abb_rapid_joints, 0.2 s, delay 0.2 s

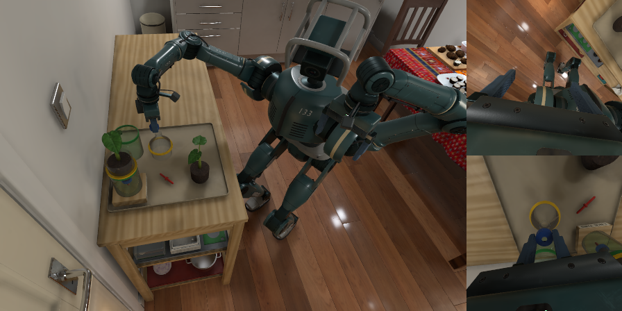R joints 120 43 -108 77 -70 98 -123, 522 -284 159, -1 -2 -100, 42 91 -2, 32. L joints 8 140 38 104 -26 107 -140, 255 244 348, 0 0 -100, 0 -100 0, 110. Torso joints 251. Base. Camera 830 396 870, -47 -43 -77, -74 67 8
T_ROB_R: MoveAbsJ [119.6,42.5,-107.7,77.1,-70.3,98.4,-122.7], vmax, fine, tool0;
T_ROB_R: g_MoveTo 32.0;
T_ROB_L: MoveAbsJ [7.7,140.4,37.6,104.2,-25.9,106.8,-140.1], vmax, fine, tool0;
T_ROB_L: g_MoveTo 110.0;
Set_torso [250.8];
Set_base [0.0,0.0,0.0];

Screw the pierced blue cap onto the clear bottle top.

T_ROB_R: MoveAbsJ [118.3,42.7,-107.3,77.8,-70.9,97.4,-127.1], vmax, fine, tool0;
T_ROB_R: g_MoveTo 0.3;
Set_base [-0.1,0.0,0.0];
